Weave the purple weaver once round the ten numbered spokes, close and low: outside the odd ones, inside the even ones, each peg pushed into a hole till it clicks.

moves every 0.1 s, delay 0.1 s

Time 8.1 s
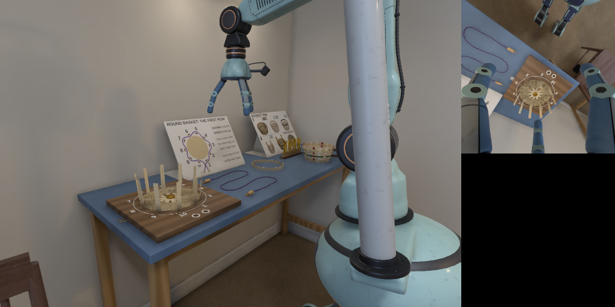C513 R505512456499600501437500422142t500418647i571541647m429541647e575436405

hold
B501499504
B502497514
B504493528
B505490542
B507487553
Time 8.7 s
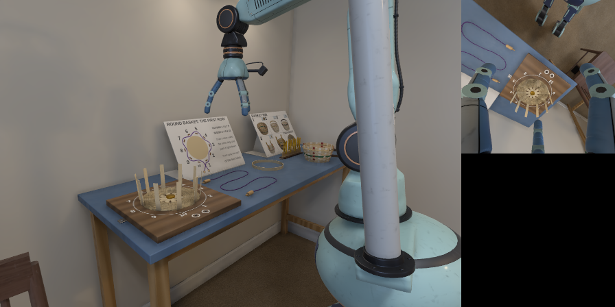C513 R503512454499600501442500419142t500418647i571541647m429541647e575436407

B509485562
B510484568
B510483572
B510483572
B510484571
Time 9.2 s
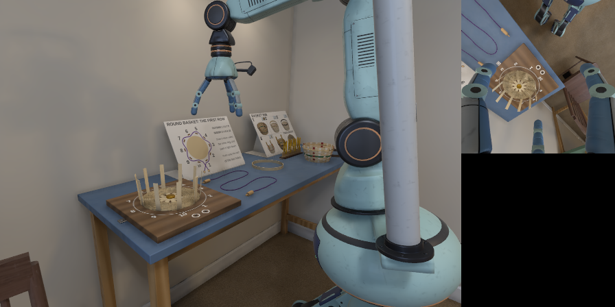C513 R494512444499600501464500407142t500418647i571541647m429541647e576436416

B510485565
B508487557
B507489547
B505492535
B503495522
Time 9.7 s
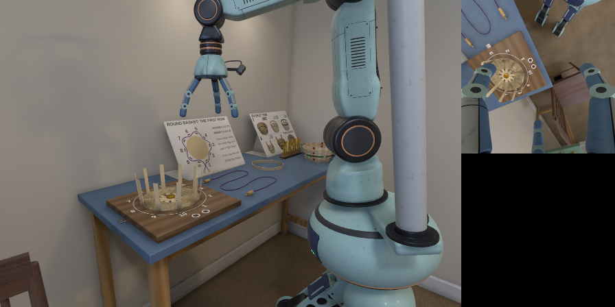C513 R487512434499600500486500401142t500418647i571541647m429541647e573436426

hold
hold
B500500500
R500501500
Re499495500
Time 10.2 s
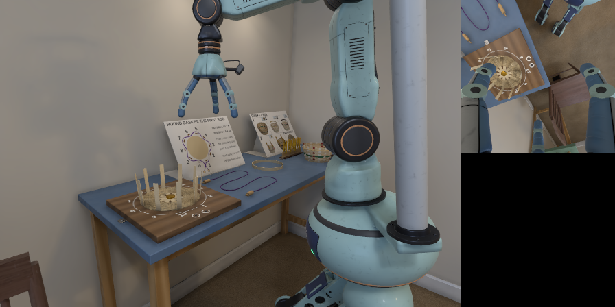C513 R487512433499600500487500401142t500418647i571541647m429541647e573436426

R500501500e498489500
Re497484500
Re496482500
Re496482500
R500500500e496483500
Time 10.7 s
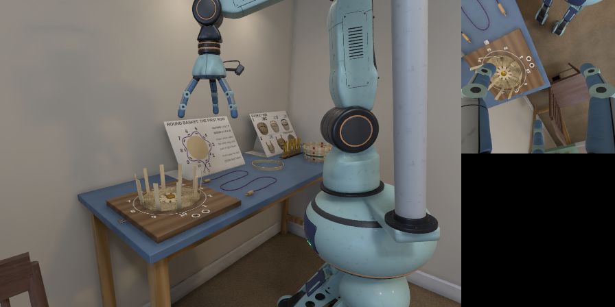C513 R487512433499600500487500401142t500418647i571541647m429541647e571428427

R500499500e496485500
Re498490500
hold
hold
hold
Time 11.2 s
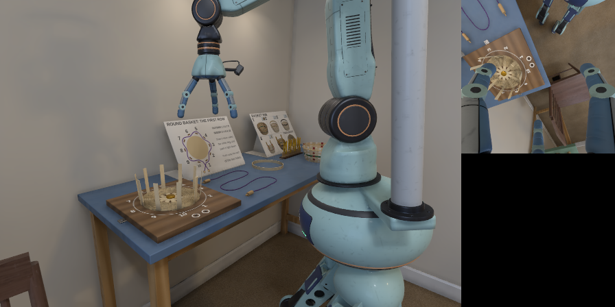C513 R487512433499600500487500401142t500418647i571541647m429541647e570423427

hold
hold
R499501502500503500500t500504500i496498500m504498500
R499503505500508499500t500512500i490494500m510494500
R499505509500515499500i490494500m510494500
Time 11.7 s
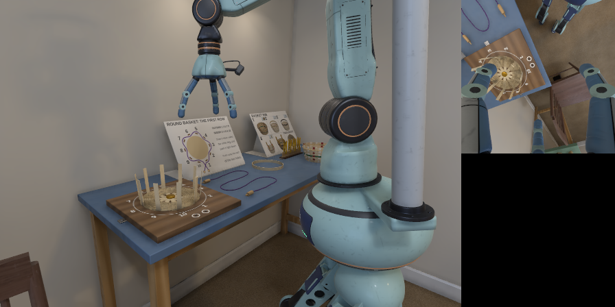C513 R487513434500600500482500402137t500423647i566538647m434538647e569424427

R497508513500522499500t500510499i491495499m509495499
R497511517501528498500t500506500i491495500m509495500
R496512520501532498500t500505500i490495500m510495500
R496512521501533498500t500505500i490494500m510494500
R496512521501534498500t500507500i490494500m510494500
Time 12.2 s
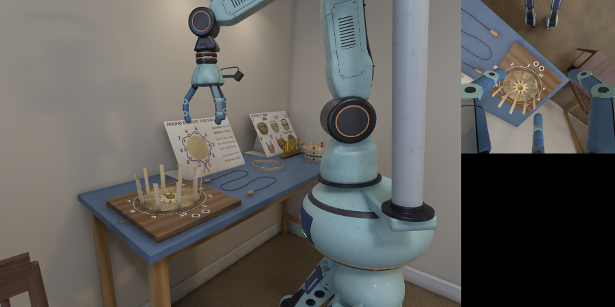C513 R485518442502600500439502421108t500435647i552530647m448530647e564424427

R496512521501534499500t500508500i490494500m510494500
R497512521502533499500t500508500i490494500m510494500
R497513521502533498500t500508500i490494500m510494500
R496513521502534498500t500508500i490494500m510494500
R497513521502533498500t500509500i489494500m511494500
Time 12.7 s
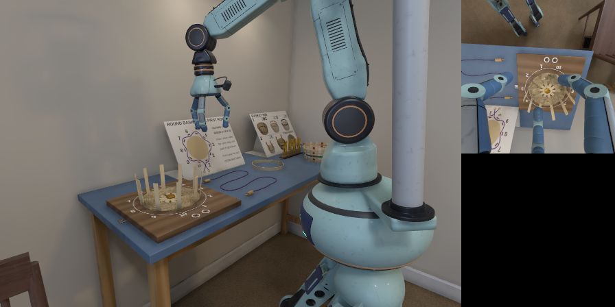C513 R484525454506600499404505474077t500447647i538522647m462522647e556426430

R498512521502533499500t500511500i489494500m511494500
R497512522502533499500t500512500i490494500m510494500
R497513522502534499500t500512500i495497500m505497500
R497514522502534499500t500512500i496498500m504498500
R498513521503533498500t500503499i498499499m502499499
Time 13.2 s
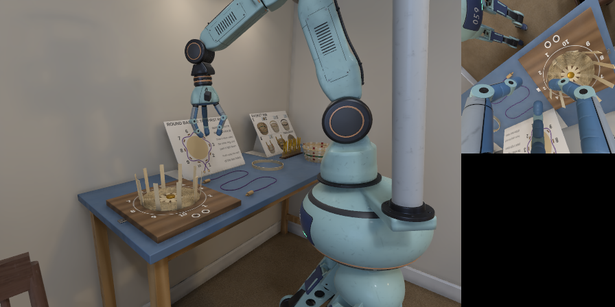C513 R482532466507600497407508537045t500464647i525514647m475514647e548429435

R498513521503533498500t500507498i489494496m511494496
R498513522503534499500t500505500i499500500m501500500
R498513522503534499500t500503501i502501501m498501501
R498513522503533499500t500502501
R498513522503534499500
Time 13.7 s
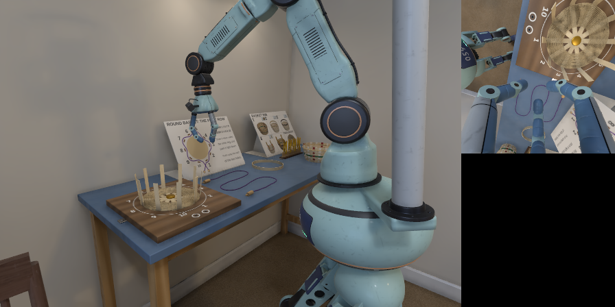C513 R481540479508600497454507589037t500472647i522513646m478513646e540434443

R498513521503534499500
R498514521503533499500
R498513522503533499500
R498513522503534500500
R498514521503533500500
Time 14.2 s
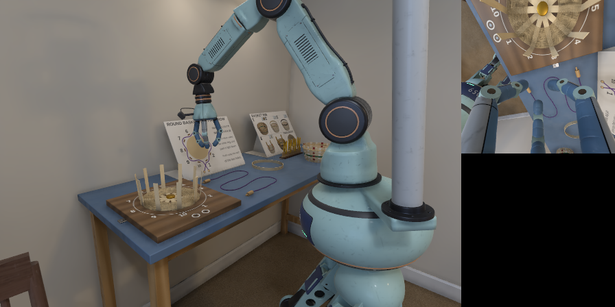C513 R480547490508600496511503599037t500473647i523513647m477513647e535438449

R498514521503533499500
R498513521503534499500
R498513521503534500500
R499514521503533500500
R498514522503534500500
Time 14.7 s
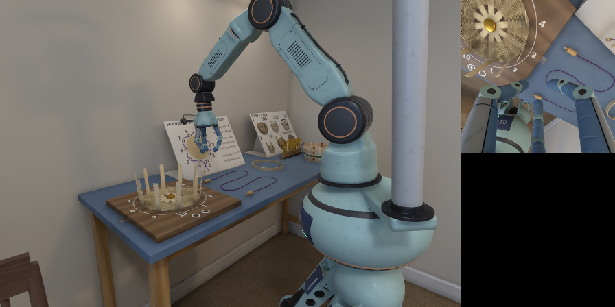C513 R479554501506600496568499573037t500473647i523513647m477513647e530443456

R498514521503534500500
R498514521503534500500
R497514521503534500500
R497514522503534500500
R497514521502533501500
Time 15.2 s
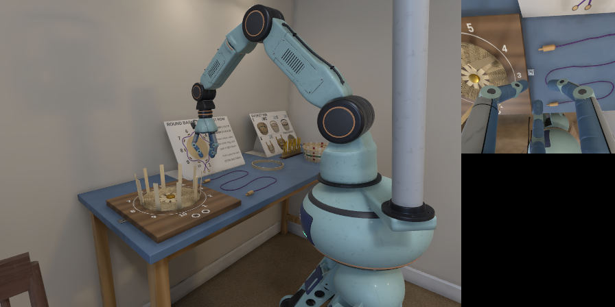C513 R478562513504600497599497517037t500473647i523513647m477513647e527450464

R497515521502534501500
R497515521503533501500
R497517519503530501500
R498520516502525501500
R498525512501517501500
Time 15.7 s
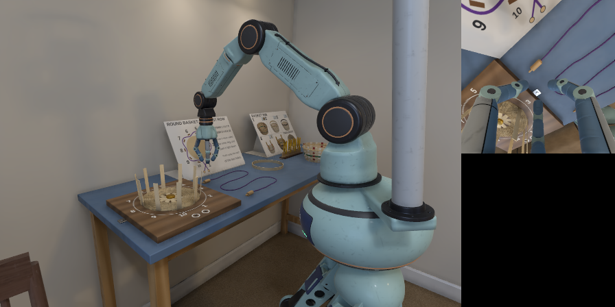C513 R476572525501600499589499454037t500473647i523513647m477513647e523459473

R498529508501510501500
R498529504501505500500
R499526501
R499519500
R499511500500500501500
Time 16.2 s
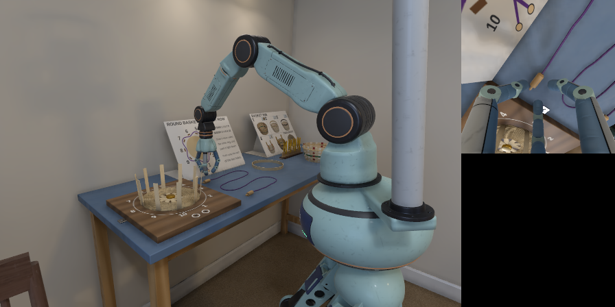C513 R475586528500600500584500445037t500473647i523513647m477513647e519468478

R500505500
hold
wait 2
R500501500
R501503501
R502504501
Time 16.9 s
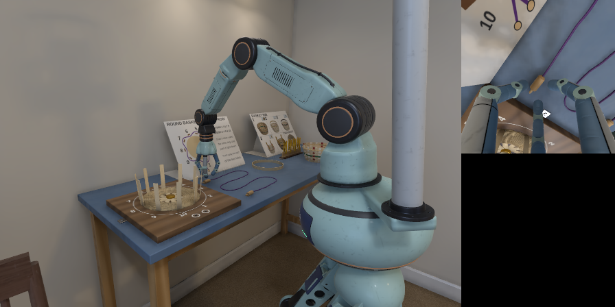C513 R475587528500600500584500445037t500473647i523513647m477513647e519468478

R502505501
R502505500
R502505500500501499500
R502506501
R501506501
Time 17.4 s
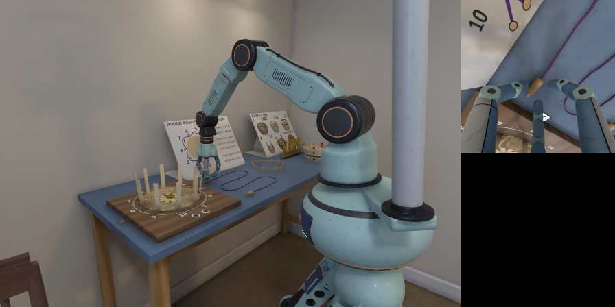C513 R476590528500600500583500445037t500473647i523513647m477513647e519470479

R501505501
R501505500
R500505500
R500505500
R500505500
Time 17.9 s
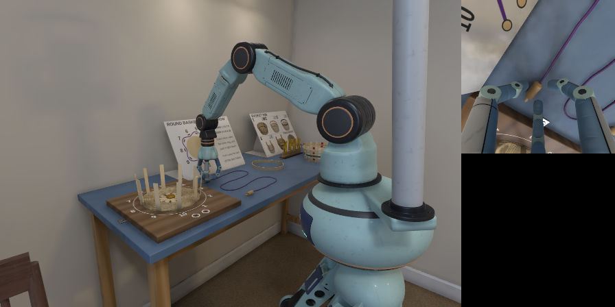C513 R476593528500600500583500445037t500473647i523513647m477513647e518472480

R500506500
R500506500
R500505500
R500500500
hold
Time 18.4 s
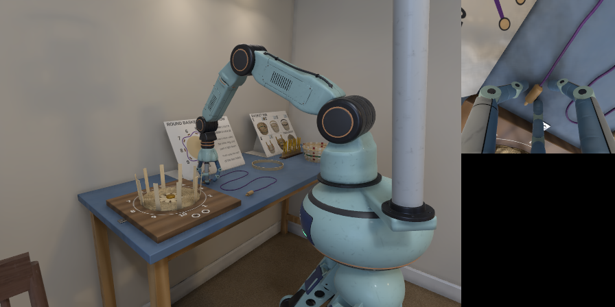C513 R476595528500600500583500445037t500474646i523513647m477513647e517473481

hold
hold
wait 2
Rt500505500i496497500m505497500
hold
Rt500505500i495497500
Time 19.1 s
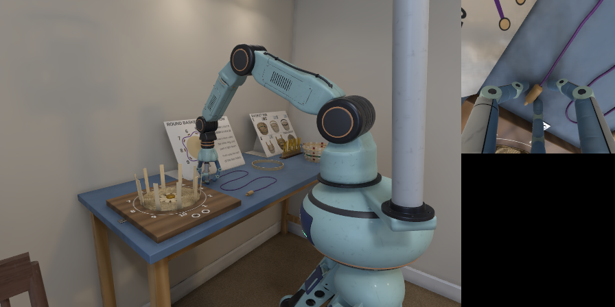C513 R476595528500600500583500445031t500477647i521512647m480512647e518473481

Rt500505500i495498500m505497500
Rt500505500i495498500m505497500
Rt500505500i495497500m505497500
Rt500501500i495497500m501499500
Rt500499500i495497500
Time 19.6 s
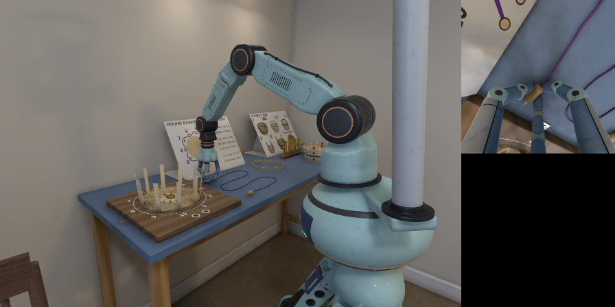C513 R476595528500600500583500445019t500482647i515509647m484509647e518473481

Rt500508497i491494495m510494495
Rt500519491i479488486m523487486
Rt500528484i471483475m531482475
Rt500528483i472482475m527482476
Ri476483478m523482479
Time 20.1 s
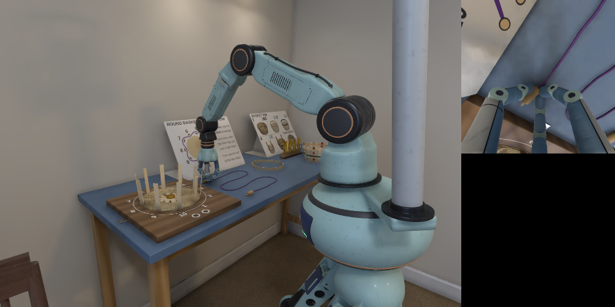C513 R476595528500600500583500445007t500483646i506506643m495508643e518473481

hold
hold
R500494500
R500486500
R501477500
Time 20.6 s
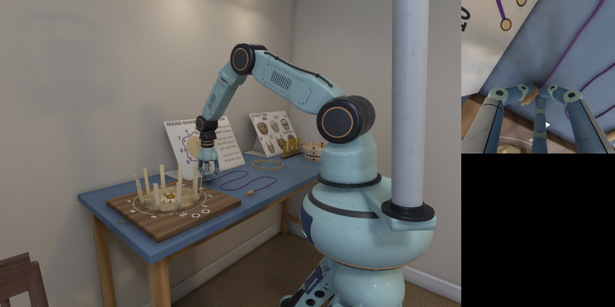C513 R476593528500600500583500445007t500484646i506506643m495508643e518472480

R501472500
R500475500
R500482500
R500491500
hold
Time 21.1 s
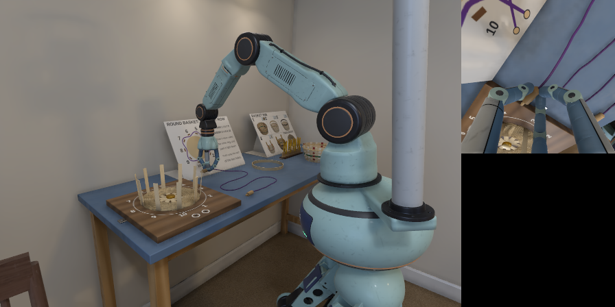C513 R477581528500600500583500445007t500484646i506506643m495508643e521465477

hold
B499499501
B496495507
B489487518
B482479529
B478474535
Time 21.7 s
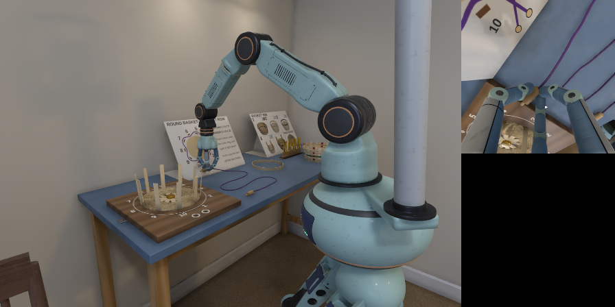C513 R476581528501600500585500447007t500484646i506506643m495508643e522465478

B479474535
B483479529
B490488518
hold
hold
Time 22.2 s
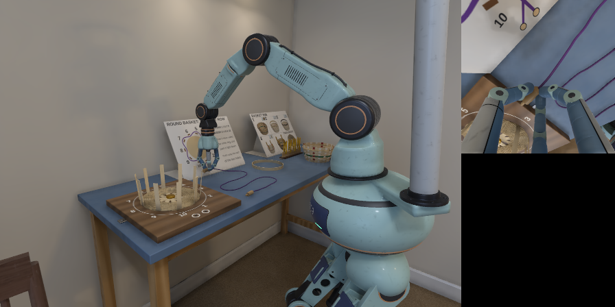C513 R477581528500600500590500457007t500484646i506506643m495508643e528465483

hold
hold
hold
R500500500
hold
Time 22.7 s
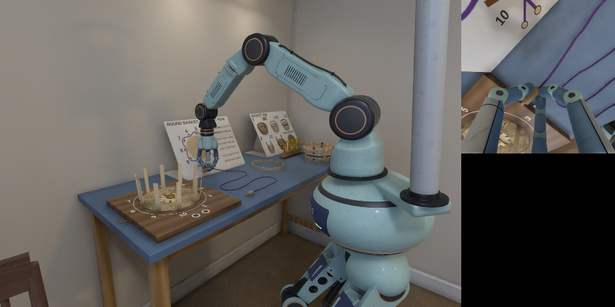C513 R476581527500600500590500456007t500484646i506506643m495508643e527465483

hold
hold
R500497500
R500493500500501500500
R499488499498503501500
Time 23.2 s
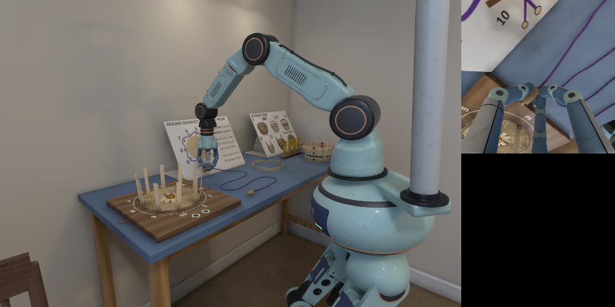C513 R476580527500600500590500456007t500484646i506506643m495508643e527464482

R499484497496504503500
R498480493493506506500
R496478488490509509500
R493476484486511513500
R490476479484511516500
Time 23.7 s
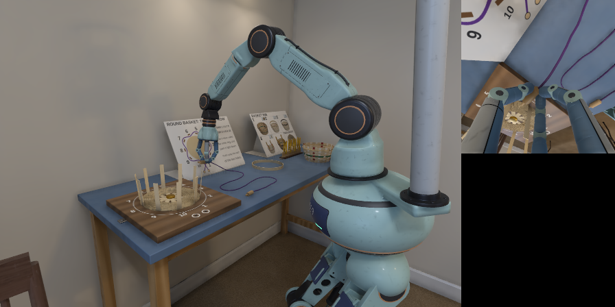C513 R474570523488599488584503446007t500484646i506506643m495508643e532459482

R487478475484510517500
R486481472486509517500
R488486475489508515500
R490491479491506511500
R493496485494503507500
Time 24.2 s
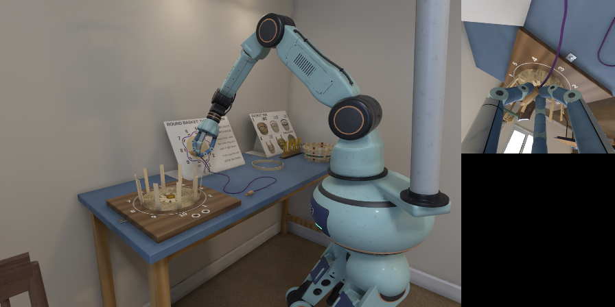C513 R467560509458586470571511431007t500484646i506506643m495508643e539451479

R495499490497502504500
R498500495
hold
R500500500
hold
hold
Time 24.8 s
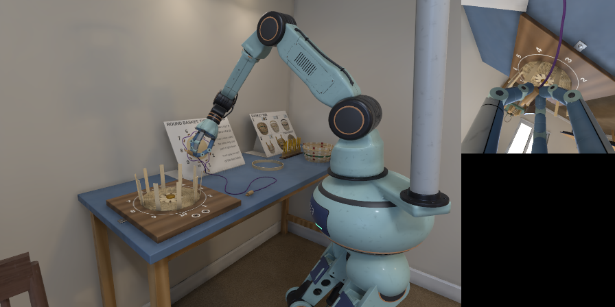C513 R465559505453582468569511428007t500484646i506506643m495508643e539450478

R497501497
R493502494
R487504489
R481506485500499500500
R479506482
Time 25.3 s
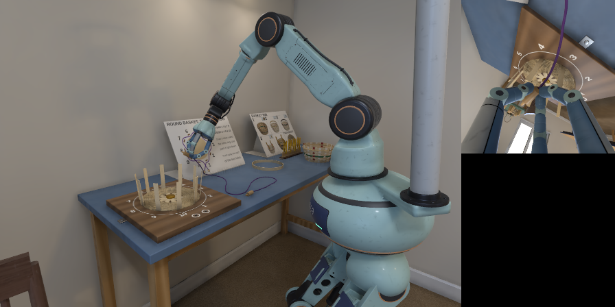C513 R461560501453582468569511429007t500484646i506506643m495508643e538451477

R479504480500499501500
R479502479500498501500
R479501481500497500500
R476500485500495500500
R473500491500492500500
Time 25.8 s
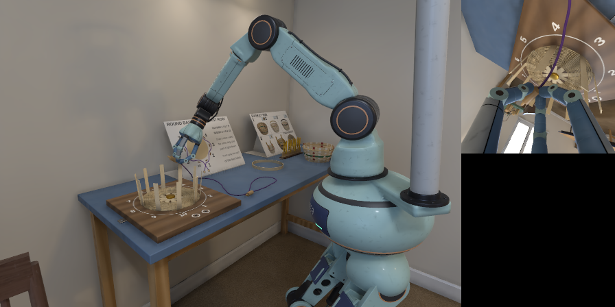C513 R449562491454582466572511432007t500484646i506506643m495508643e531454474

R473500500500491500500
R472500507500491501500
R473500512500492501500
R474500513500493501500
R473500511500494501500
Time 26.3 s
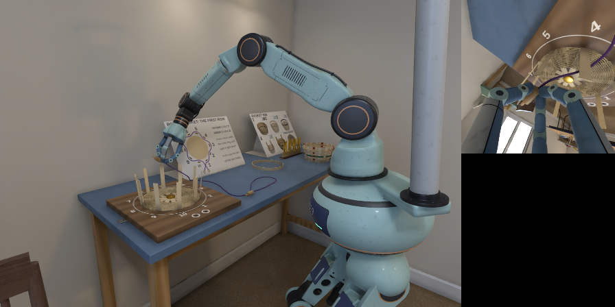C513 R434562493461582459582512445007t500484646i506506643m495508643e523466477

R472500507500495500500
R474501499500495500500
R478501491500494501500
R484500482500494501500
R491499476500495501500
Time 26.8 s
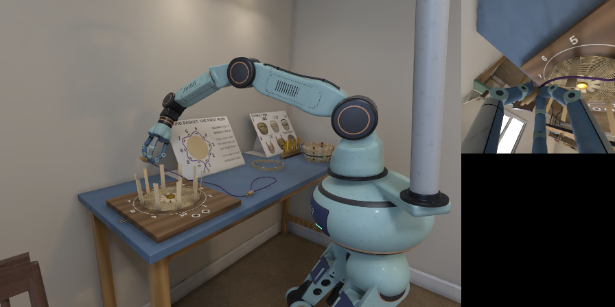C513 R420562491466582454589512455007t500484646i506506643m495508643e513484479

R499500472500495501500
R504500472500495500500
R507500471500494500500
R507499472500494500500
R502499473499493500500
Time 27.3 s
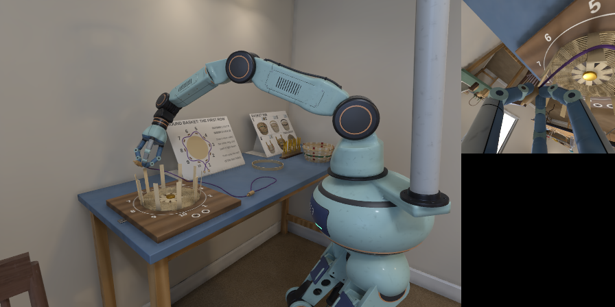C513 R422562476470582451593512465007t500484646i506506643m495508643e513478472

R494500475499492500500
R486501477500493500500
R481501478500494500500
R481500478500494500500
R484500477500494500500
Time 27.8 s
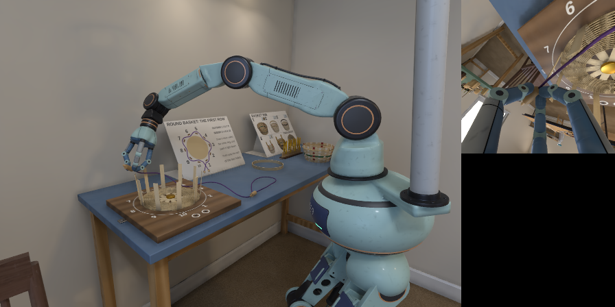C513 R416562464477582448596512476007t500484646i506506643m495508643e509484468

R491500475500494500500
R498500475499493500500
R508499478499491500500
R517500482500489500500
R523499487500488501500
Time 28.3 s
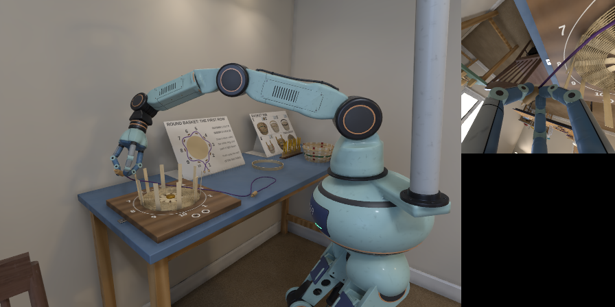C513 R416562450486582445599512493007t500484646i506506643m495508643e506488462

R527499493500488500500
R529499497500488500500
R529500499500487500500
R527500497500485499500
R525500493500484499500
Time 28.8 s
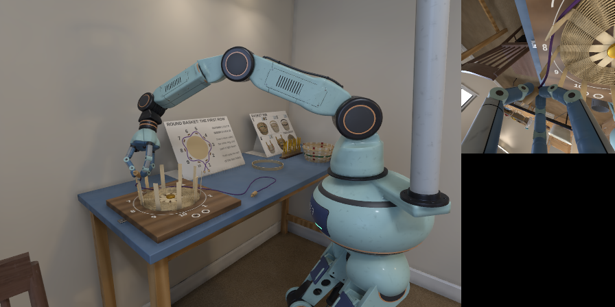C513 R432562448499582443598512517007t500484646i506506643m495508643e509478460

R521500487500484499500
R518500481500484499500
R515500477500485500500
R515500475499486500500
R518499477500486499500
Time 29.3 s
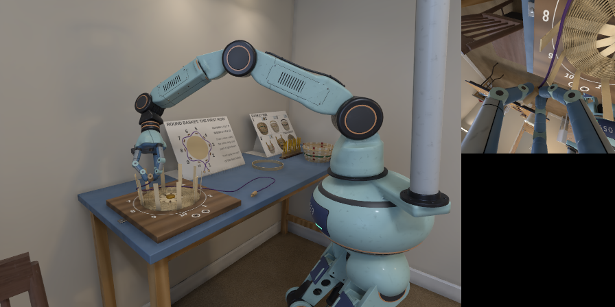C513 R441562439514582445590512542007t500484646i506506643m495508643e510475456

R521499482500487499500
R523499490500486500500
R525500499500485500500
R524500508500485500500
R521500516500485499500
